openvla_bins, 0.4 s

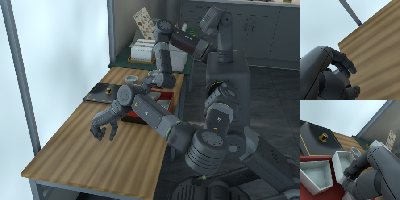R -31 -40 1498, -23 63 74, -46 -74 49, 0, tips 15 40 124, 23 52 126, 6 53 125, -10 43 56, -22 42 51. L -164 135 1046, -3 87 49, 98 12 -17, 23, tips 16 -28 125, 24 -66 125, 6 -66 125, -10 -41 66, -21 -39 59. Base. Camera 797, 2 -87 -49

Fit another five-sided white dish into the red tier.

128 144 137 128 128 128 0 128 127 129 128 128 128 129 126 128 128 128 128 128 128 128 128 128 128 128 128 128 60 128 128 128 128 128 128 128 128 128 128 128 128 128 128 128 128 128 128
